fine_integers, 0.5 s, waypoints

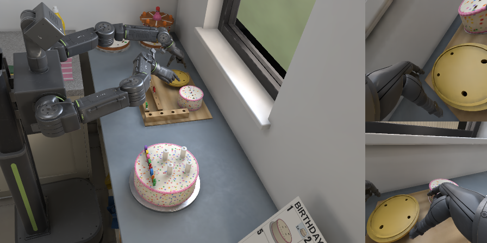R 647 145 979, 46 45 -77, 72 -69 2, 60, tips 13 -11 103, 13 88 104, 5 36 63, -8 34 56, -18 33 50. L 739 284 947, 2 8 -100, -93 36 1, 61, tips 13 11 103, 12 -89 104, 6 -37 62, -9 -33 55, -18 -33 50. Base. Camera 105 -1105 1909, 35 66 -67, 93 -36 12
64709,14541,97883,-25142,-10814,-9255,6003,1275,-1059,10322,1301,8764,10433,527,3644,6265,-844,3370,5564,-1807,3297,5030,73932,28440,94695,-17435,25314,833,6114,1260,1088,10309,1244,-8905,10376,563,-3666,6203,-863,-3340,5523,-1774,-3289,5002,0,0,0

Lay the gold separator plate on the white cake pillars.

66001,16985,94869,-25086,-9874,-9904,6008,1252,-1034,10329,1359,8901,10425,476,3683,6259,-837,3347,5623,-1789,3304,5026,73924,28419,94706,-17434,25317,844,6096,1268,1108,10313,1246,-8909,10401,562,-3659,6205,-868,-3326,5530,-1820,-3273,5012,-5,-8,1
